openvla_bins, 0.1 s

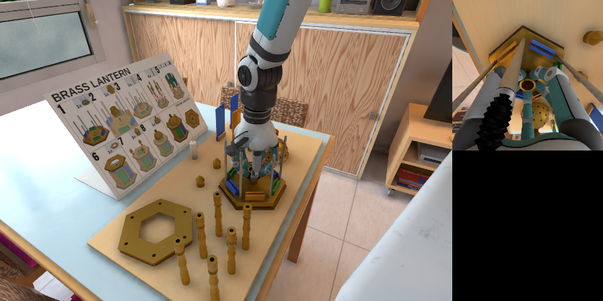R 69 50 650, 1 82 58, -1 -58 82, 23, tips 0 -19 147, 18 -6 146, 12 16 146, -12 16 147, -19 -6 146. Camera 488, -1 -82 -58

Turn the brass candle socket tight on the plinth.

128 128 128 129 161 152 14 128 128 128 128 128 128 128 128 128 128 128 128 128 128 128
